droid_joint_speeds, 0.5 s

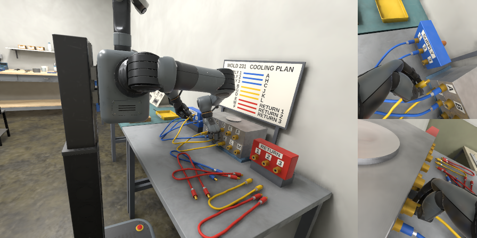R joints 88 18 -96 66 -101 85 -19, 551 31 876, 20 23 -95, 2 -97 -23, 10, tips 15 36 122, 25 61 125, 6 63 124, -14 43 56. L joints 66 96 -83 131 -124 48 -4, 481 211 961, 58 -60 -55, -12 -73 68, 8, tips 17 -33 124, 25 -60 125, 6 -56 125, -14 -43 57. Torso joints 684. Base. Camera -33 -742 1279, 40 87 -30, 92 -39 8

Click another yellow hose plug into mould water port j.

[0.01, 0.07, 0.00, 0.16, 0.00, 0.00, 0.09, 1.00, 0.000, 0.000, 0.000, 0.000, 0.000, 0.000, 0.000, 0.000, 0.000, 0.000, 0.000, 0.000, 0.00, 0.02, 0.00, 0.03, -0.01, 0.01, 0.02, 1.00, 0.000, 0.000, 0.000, 0.000, 0.000, 0.000, 0.000, 0.000, 0.000, 0.000, 0.000, 0.000, 0.000, 0.000, 0.000, 0.000]
